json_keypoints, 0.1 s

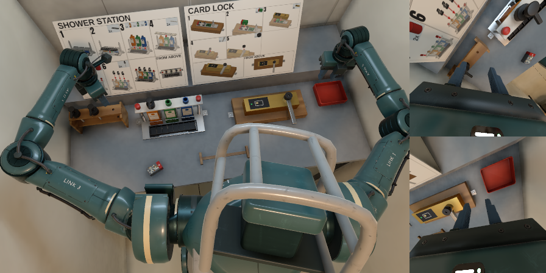R 581 -357 190, 1 0 -100, 0 -100 0, 34. L 474 457 228, 1 0 -100, -81 -59 -1, 50. Base. Camera 8 100 1089, 35 0 -94, 0 -100 0
{"right": {"points": [579.9, -356.8, 310.0, 580.5, -329.9, 190.0, 580.7, -383.9, 190.0]}, "left": {"points": [472.8, 457.3, 348.4, 445.6, 436.4, 228.2, 502.6, 477.6, 228.7]}, "base": [0.0, 0.0, 0.000]}

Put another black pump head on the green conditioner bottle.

{"right": {"points": [580.0, -356.8, 310.4, 580.6, -329.9, 190.4, 580.7, -383.9, 190.4]}, "left": {"points": [470.7, 480.9, 345.5, 453.3, 450.5, 225.5, 491.1, 509.8, 225.6]}, "base": [0.1, 0.0, 0.000]}
